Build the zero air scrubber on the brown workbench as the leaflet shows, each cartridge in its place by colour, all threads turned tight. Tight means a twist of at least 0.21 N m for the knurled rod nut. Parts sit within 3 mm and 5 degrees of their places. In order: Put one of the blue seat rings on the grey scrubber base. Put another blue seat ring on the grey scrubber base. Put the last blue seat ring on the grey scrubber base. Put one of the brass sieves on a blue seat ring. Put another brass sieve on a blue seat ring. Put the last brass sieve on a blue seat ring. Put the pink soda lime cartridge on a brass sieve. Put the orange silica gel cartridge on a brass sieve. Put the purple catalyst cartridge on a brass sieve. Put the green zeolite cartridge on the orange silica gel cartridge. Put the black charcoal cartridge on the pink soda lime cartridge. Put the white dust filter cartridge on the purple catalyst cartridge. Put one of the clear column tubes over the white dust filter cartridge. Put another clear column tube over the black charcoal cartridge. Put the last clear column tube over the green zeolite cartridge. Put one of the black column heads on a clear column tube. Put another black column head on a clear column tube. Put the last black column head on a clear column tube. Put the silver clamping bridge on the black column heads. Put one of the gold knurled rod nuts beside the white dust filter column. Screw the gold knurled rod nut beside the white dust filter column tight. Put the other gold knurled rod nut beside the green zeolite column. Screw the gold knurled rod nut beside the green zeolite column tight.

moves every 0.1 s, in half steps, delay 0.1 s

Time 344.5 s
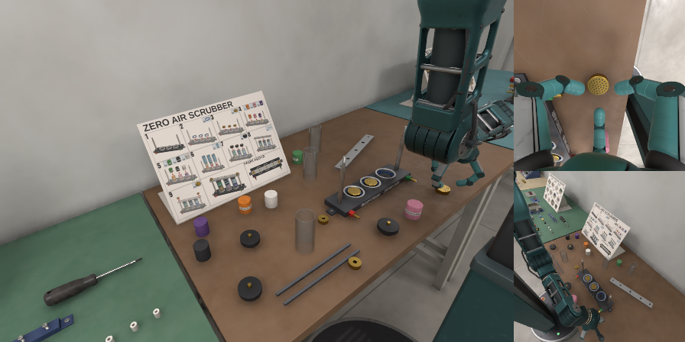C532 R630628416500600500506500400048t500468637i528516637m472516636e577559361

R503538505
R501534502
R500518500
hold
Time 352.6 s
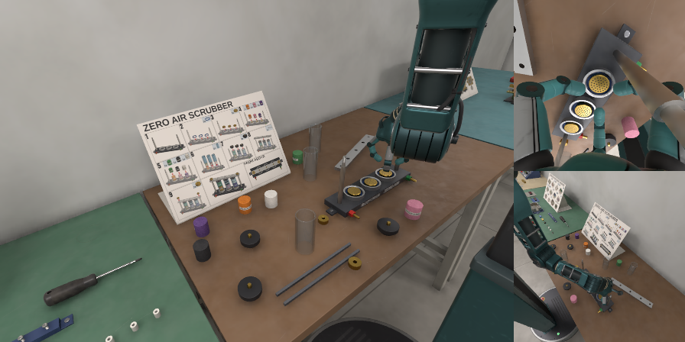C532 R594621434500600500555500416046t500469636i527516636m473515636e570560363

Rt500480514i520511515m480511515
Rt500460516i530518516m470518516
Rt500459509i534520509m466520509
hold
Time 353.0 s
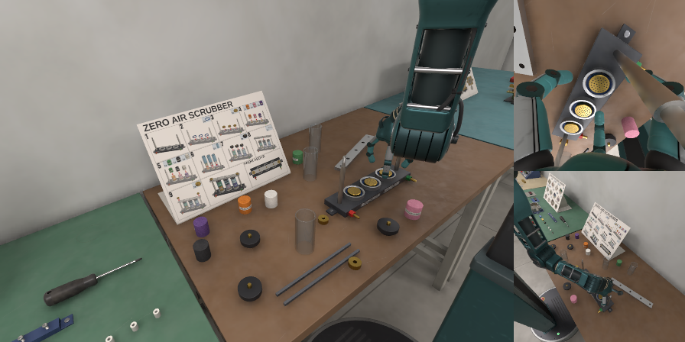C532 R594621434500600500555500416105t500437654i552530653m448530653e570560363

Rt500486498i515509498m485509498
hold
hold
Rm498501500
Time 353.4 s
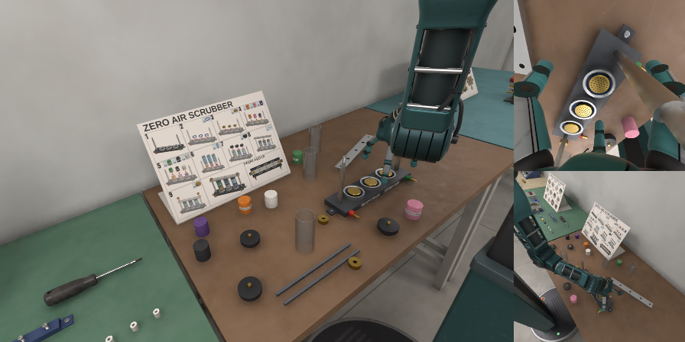C532 R594621434500600500555500416148t500416652i572542652m428542652e570560363

Rt500499500
R500496500t500506500i497498500m503498500
R500476500t500512500i492496500m509495500
R499454498t500512500i490494500m510494500
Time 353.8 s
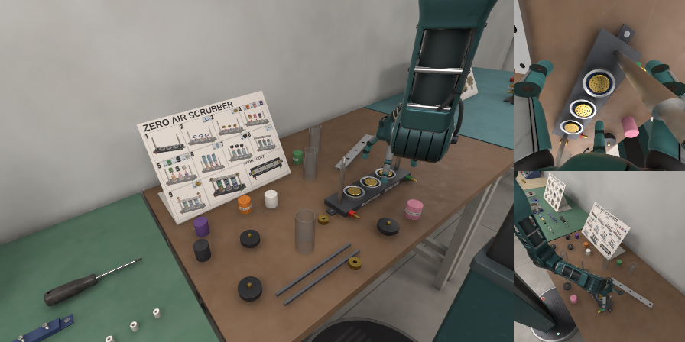C532 R594620434500600500555500416145t500420652i570541653m429541653e570560363

R499444489t500509500i490494500m510494500
R502448477500504500500t500506500i490494500m510494500
R504470460500508500500t500504500i490494500m510494500
R504492446498510501500t500504500i490494500m510494500
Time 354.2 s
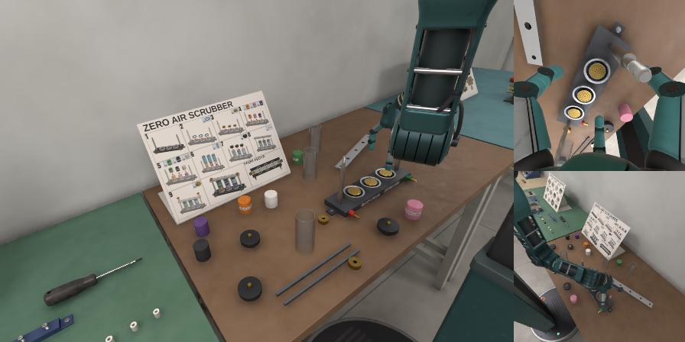C532 R595609431500600501553500415116t500432653i557533653m443533653e569560361

R503504449498510501500t500506500i490494500m510494500
R502510456500510500500t500508500i490494500m510494500
R505520439500514500500t500509500i490494500m510494500
R506526416500522500500t500509500i490494500m510494500
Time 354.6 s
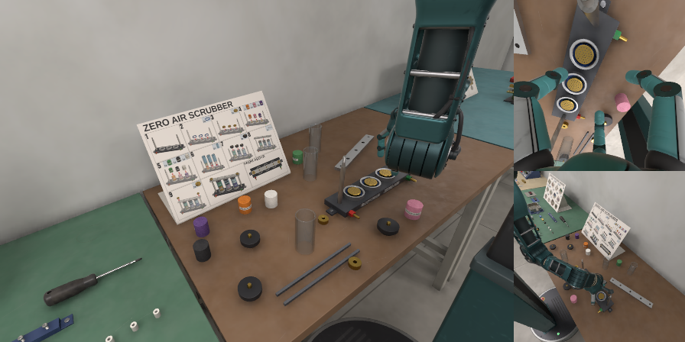C532 R595610419500600501546501411092t500440653i545526653m455526653e564560353

R508530397499530498500t500508500i490494500m510494500
R508532393499532498500t500508500i489494500m510494500
R505526414497528499500t500511500i495497500m505497500
R503516445497520499500t500512500i495497500m505497500
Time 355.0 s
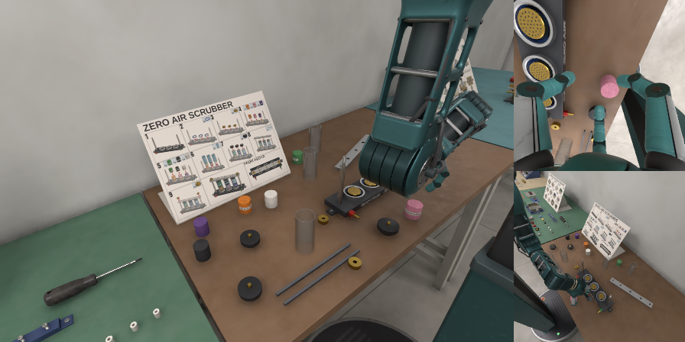C532 R597617398499600501525501403066t500451653i532519653m467519653e550559341

R502508474499510498500t500512500
Rt500502499i496498499m504498499
Rt500506498i489494497m511494497
Rt500501500i499500500m501500500
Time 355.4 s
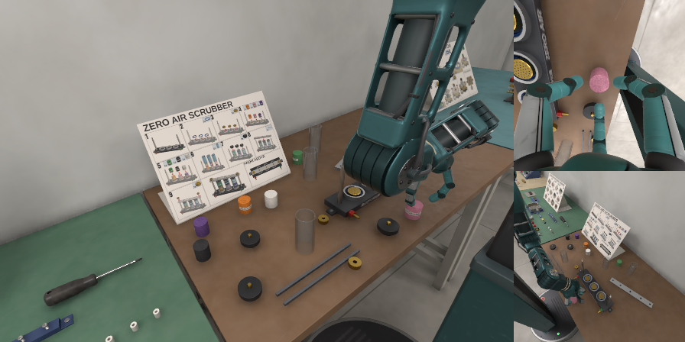C532 R597618393500600500519500402052t500462652i528516652m472516652e544557340

Rt500506499i495497498m505497498
Rt500502501i505503501m495503501
hold
hold
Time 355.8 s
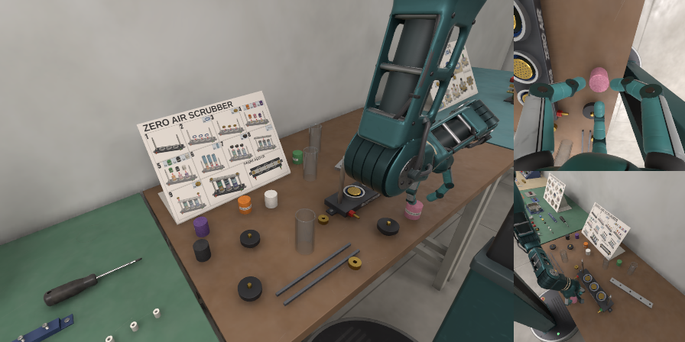C532 R597618392500600500519500402045t500467652i526515651m474515651e544557340

R502520499
R502538499
R500542500
R500536500
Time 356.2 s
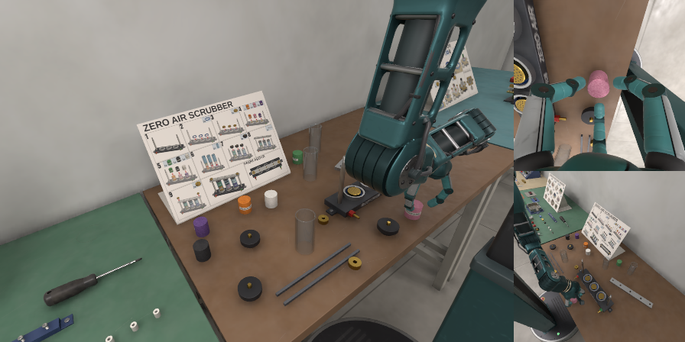C532 R597623392500600500519500402050t500467652i529516652m471517652e545558340

R500522500
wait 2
R500500500
Rt500503500i498499500m502499500
Rt500505500i497498500m503498500
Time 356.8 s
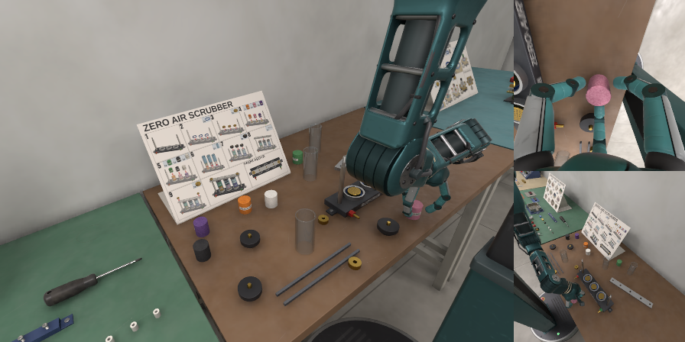C532 R597627392500600500519500402050t500467652i529516652m471517652e545558340

Rt500505500i496498500
Rt500505500i497498500m503498500
Rt500505500i497498500m503498500
Rt500505500i497498500m503498500
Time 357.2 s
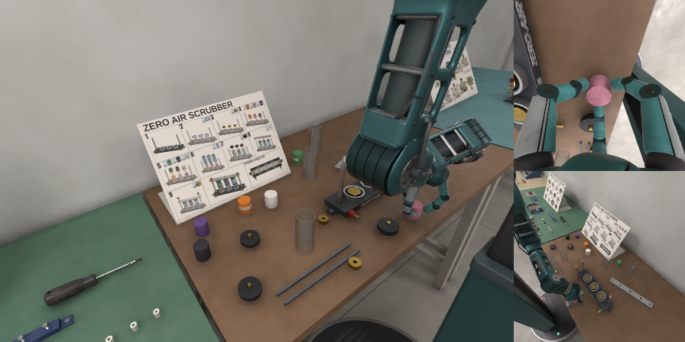C532 R597627393500600500519500402040t500474652i525514652m475515652e545558340

Rt500505500i497498500m503498500
Rt500500499i496498500m499500500
Rt500504498i496498498m504498498
Rt500508497i491495496m510494496
hold
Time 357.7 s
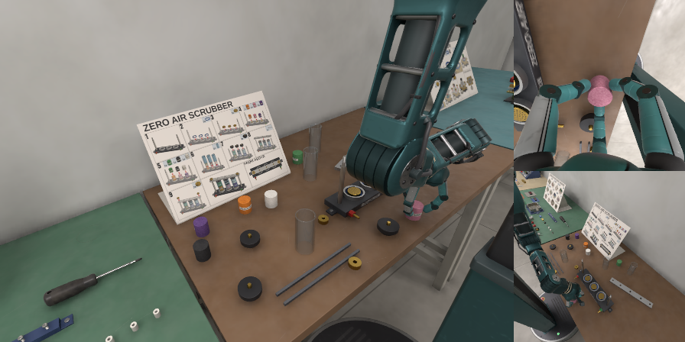C532 R597627392500600500519500402035t500476652i522513652m476514652e545558340

hold
hold
R500488500t500507497
R499476503i491495496
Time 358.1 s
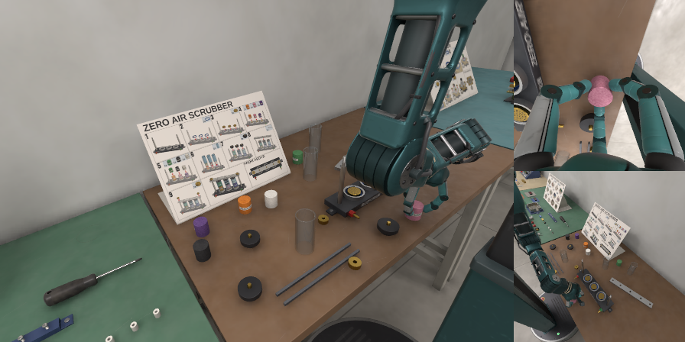C532 R597627392500600500519500402033t500477652i522513652m477513652e545558340

R496472509500496500500
R489474517498492501500t500508497m510494496
R482474530500486500500i491495496
R478476540500482500500
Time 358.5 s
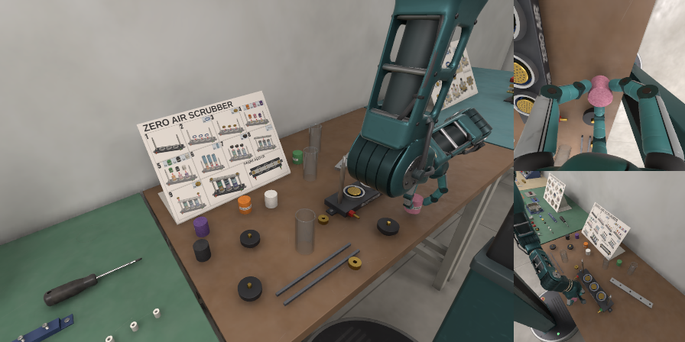C532 R596622394500600500522500402033t500477652i522513652m477513652e546558339

R477480539501482502500
R478480536501484502500
R471474549501480502500
R462468562500476500500
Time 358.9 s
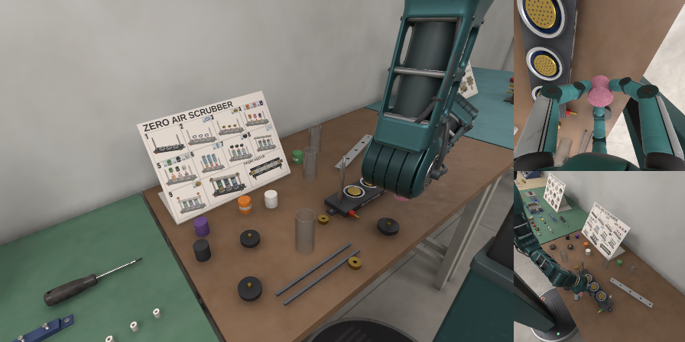C532 R591617403500600500534500406033t500477652i522513652m477513652e551559339

R466470560500480500500t500509496i489494495m512493495
R473478548501486502500t500510496i488494495m513492495
R477482539501488502500i488494495
R478486536501490502500i488494495
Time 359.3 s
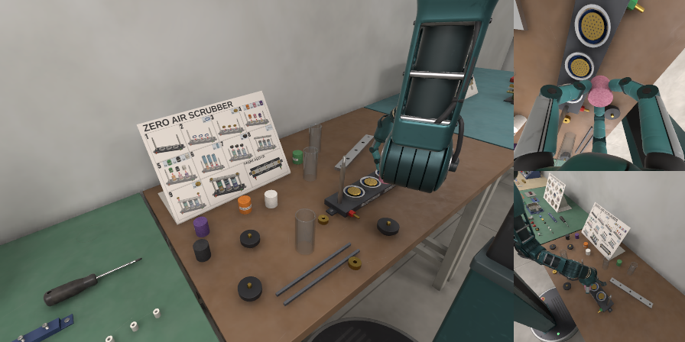C532 R584611415500600500548500412033t500478652i522512652m477513652e558560343

R480494535501490502500i488494495
R481506532500492500500
R488522520
R496530506
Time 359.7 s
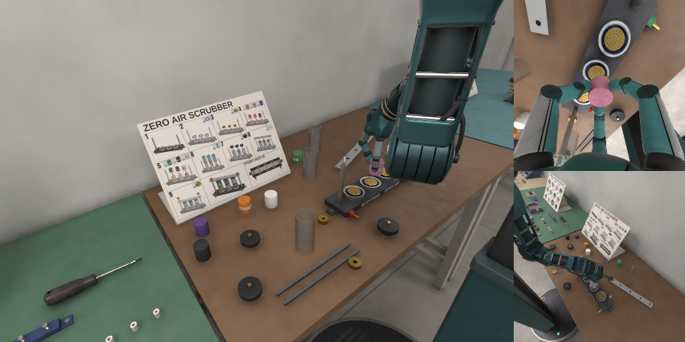C532 R579610423500600500554499416033t500478652i522512652m477513652e562560348

R500520500
hold
hold
hold
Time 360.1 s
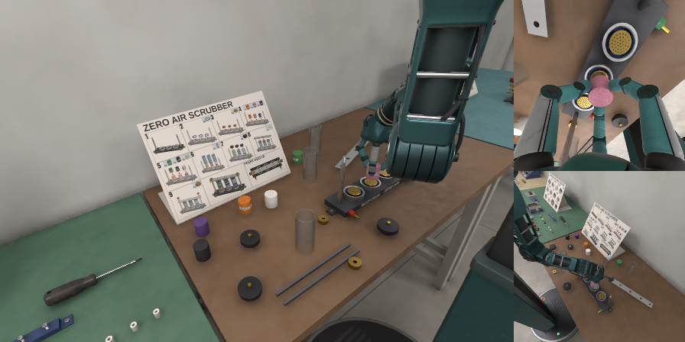C532 R579614424500600500555500416033t500478652i522513652m477513652e562560349

hold
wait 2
R498512501
R497522504
R497522504
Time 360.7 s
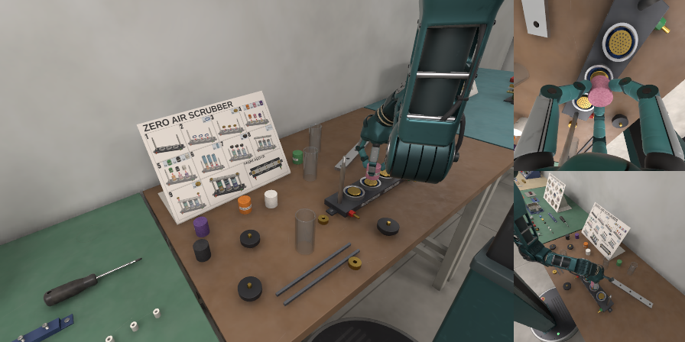C532 R579615424500600500555500416033t500478652i522512652m477513652e562560348

R499518503
R500510500
R500504500
hold
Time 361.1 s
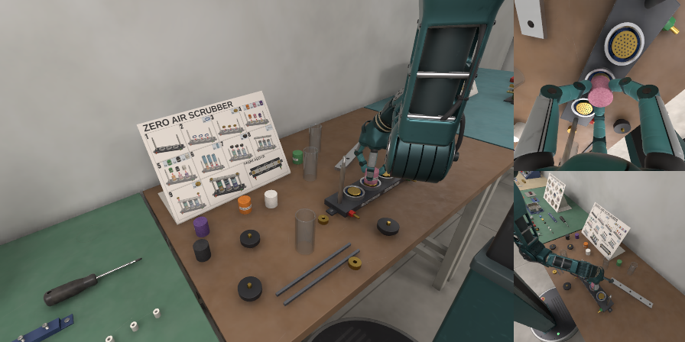C532 R578619424500600500555500416033t500478652i522513652m477513652e562560349

hold
Rt500505498i494497497m507496497
Rt500500499i499500500m501500500
Rt500499500i501500500m499500500
Rt500498500i501501500m499501500
Rt500498500i502501500m498501500
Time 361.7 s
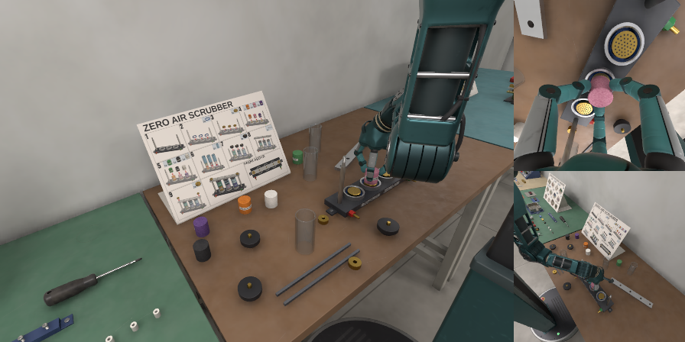C532 R578619424500600500555500416036t500476652i523513652m476514652e562560349

Rt500497500i502501500m498501500
Rt500493500i505503500m496502500
Ri503502500m497501500
Rm499501500
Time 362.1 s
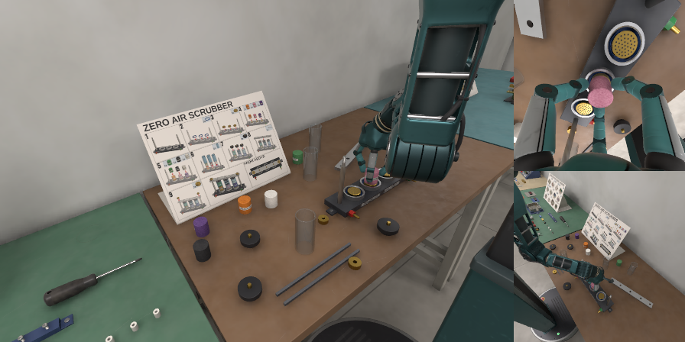C532 R578620424500600500555500416045t500470652i527515652m473516652e562560349

hold
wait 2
R500486500t500498500i501501500m499501500
R500472500
R500462500
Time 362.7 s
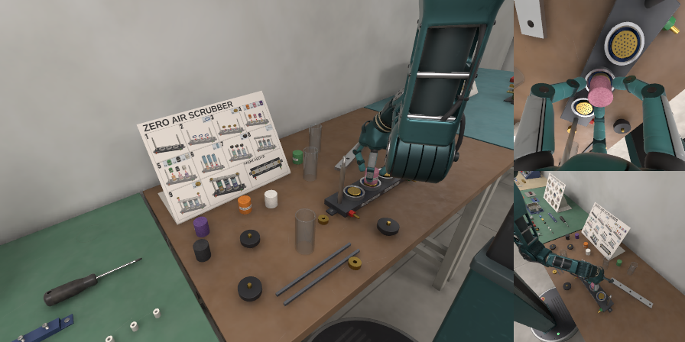C532 R578617424500600500555500416049t500467652i528516652m472516652e562560349

R496454500500498500500
R475450508500490500500
R456452516500482500500
R450464517500480500500
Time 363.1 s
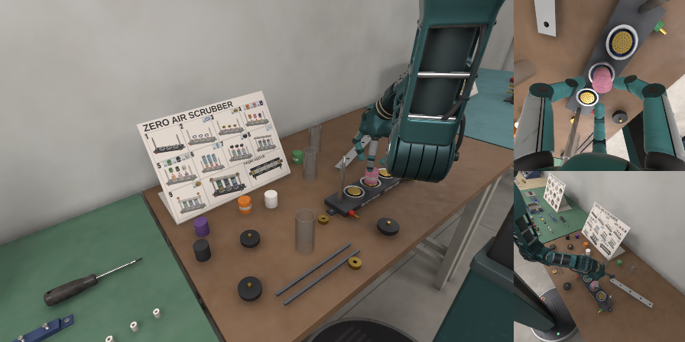C532 R576609425500600500557500418050t500466652i528516652m471517652e563560349

R454478515498482501500
R455484514499482503500
R451484514501480502500
R430482516500474500500
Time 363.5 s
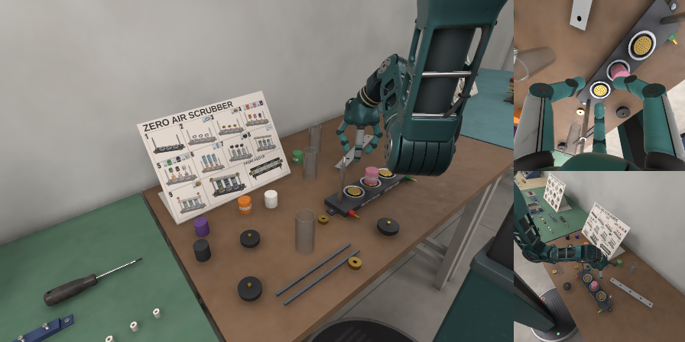C532 R566602428500600500569500427050t500466652i528516652m471517652e564560353

R410480517500468500500
R416486512499470503500
R433492505499478503500
R449496501501482502500
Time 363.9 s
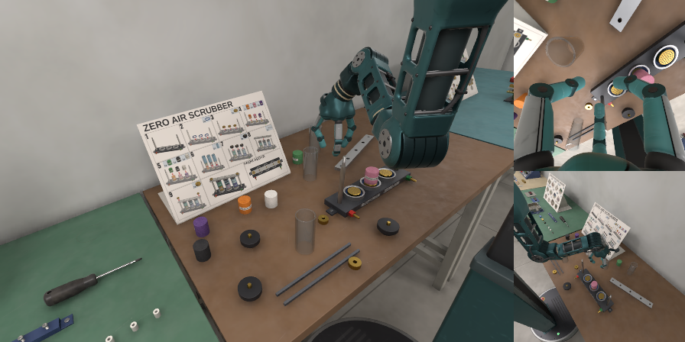C532 R549599432501600500583500444050t500466652i528516652m471517652e563560358

R453498500501484502500
R432502494500476500500
R409506488500470500500
R409512484499470503500
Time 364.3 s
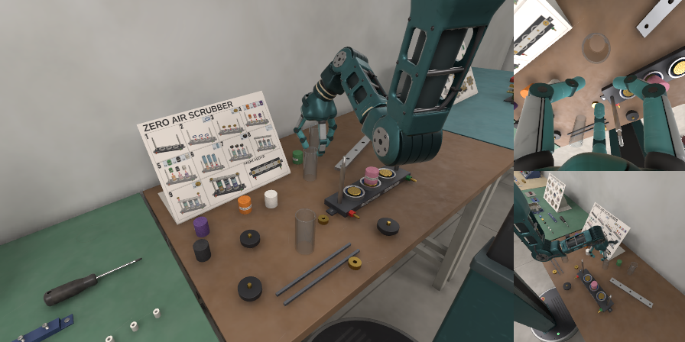C532 R536598431501600500590499457050t500466652i528516652m471517652e562560361

R422514484499474503500
R444512486501482502500
R460510487501486502500
R450516481501482502500
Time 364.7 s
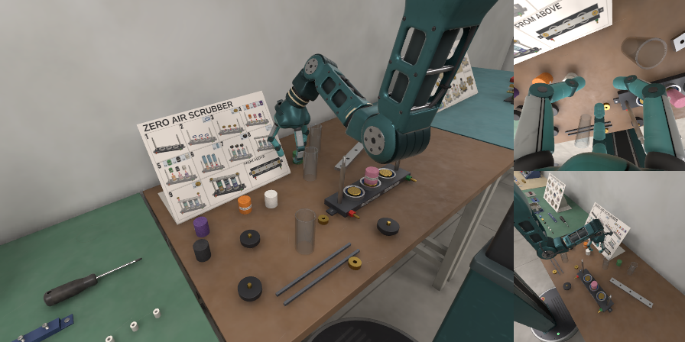C532 R519601428501600500597499475050t500466652i528516652m471517652e559560364

R428526469500476500500
R408538457498470501500
R398548446498464501500
R403550442501466502500
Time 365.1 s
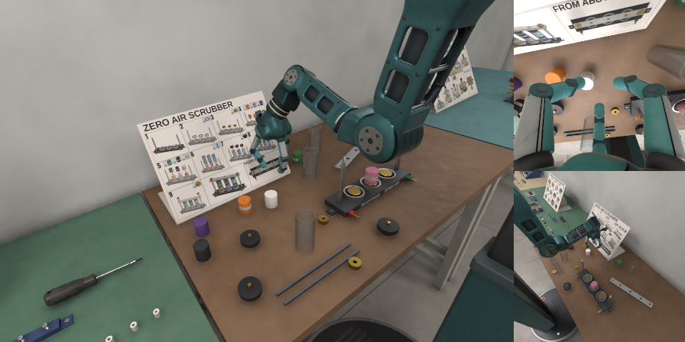C532 R504607421501600500600499493050t500466652i528516652m471517652e555559365

R414546443501470502500
R436536454499476503500
R459524469499484503500
R481512485
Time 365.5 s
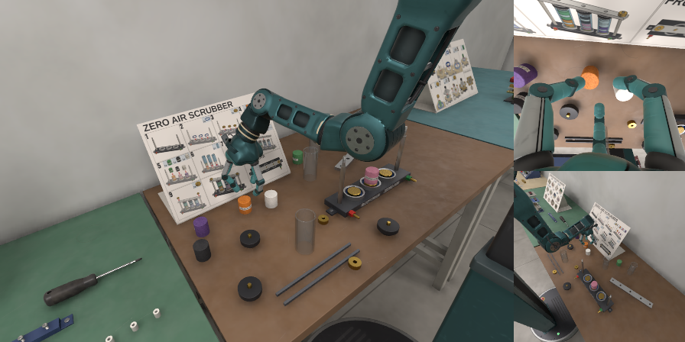C532 R485617410501600500599499516050t500466652i528516652m471517652e549558366

hold
hold
hold
hold
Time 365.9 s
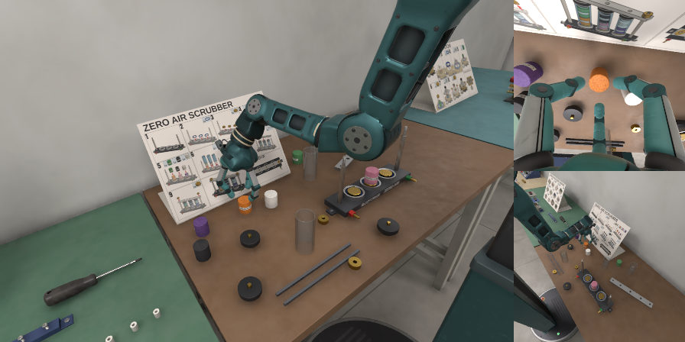C532 R483618408500600500598500519050t500466652i528516652m471517652e548558366

hold
hold
R498518501
R498536501
R500542500
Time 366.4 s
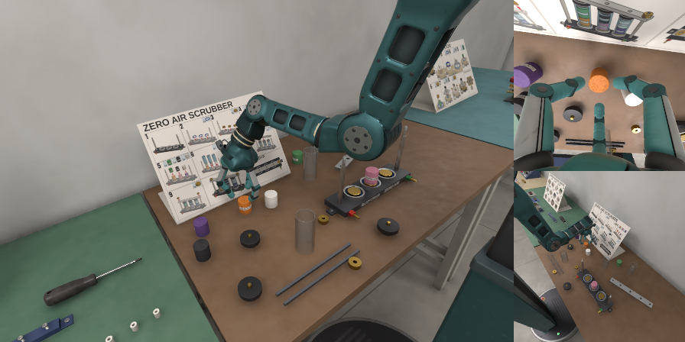C532 R483621408500600500598500519050t500466652i528516652m471517652e548558367

R500538500
R500522500
hold
R500500500
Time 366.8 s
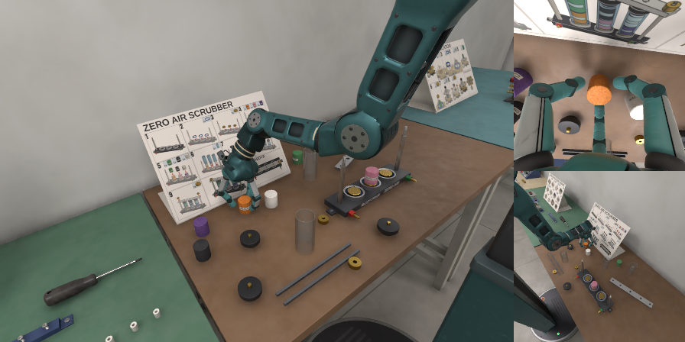C532 R482627408500600500598500519050t500466652i528516652m471517652e547558367

hold
Rt500502500i499499500m502499500
Rt500504500i497498500m504498500
hold
Rt500504500i497498500m504498500
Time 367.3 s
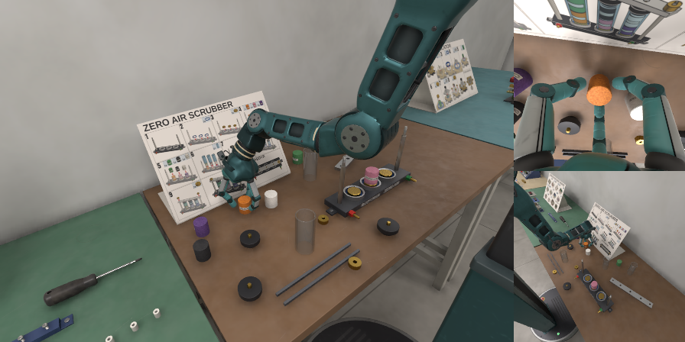C532 R482627408500600500598500519045t500469652i527515652m473515652e547558367

Rt500504500i497498500m504498500
Ri497498500m504498500
Rt500504500i497498500m504498500
Ri497498500m504498500
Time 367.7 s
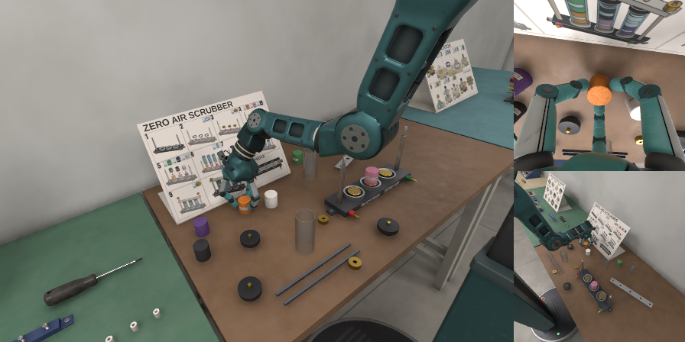C532 R482627408500600500598500519036t500474652i523513652m478513652e547558367

Rt500499500i501500500m501500500
Rt500503498i495497498m506497497
Rt500508497i490494496m511494495
Rt500511496i486492494m514492493
Rm513493494
Rt500507498i490494496m510494496
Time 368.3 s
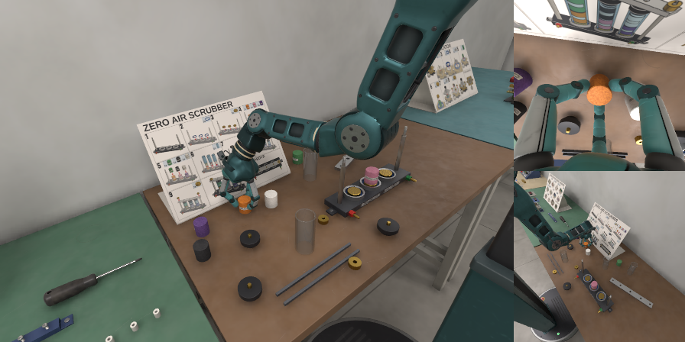C532 R482627408500600500598500519033t500475651i522513652m479512652e547558367

Rt500506498i492495497m508495497
hold
hold
R500488500
R500472500
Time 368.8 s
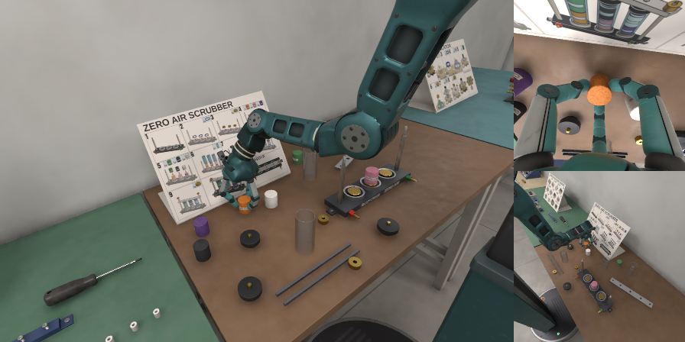C532 R482627408500600500598500519033t500475652i522513652m479512652e547558367

R503460501
R506450504500502500500
R524438512500508500500
R545430522500514500500
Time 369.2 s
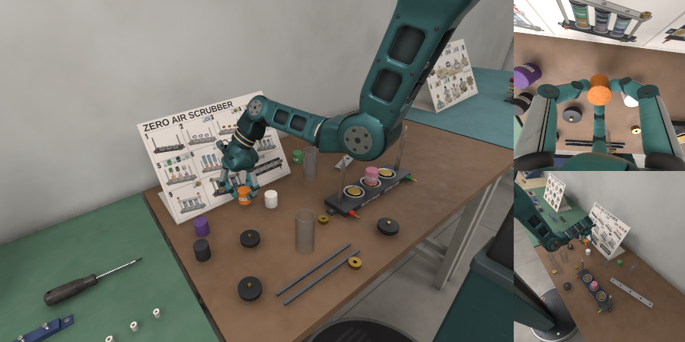C532 R484617409500600500598500517033t500475652i522513652m479512652e548558366

R549442522499516498500
R544458520499514498500t500508497i490493495m510494495
R537468519499514498500t500509497i488493495m512493495
R539468518499514498500i488492494m512493494
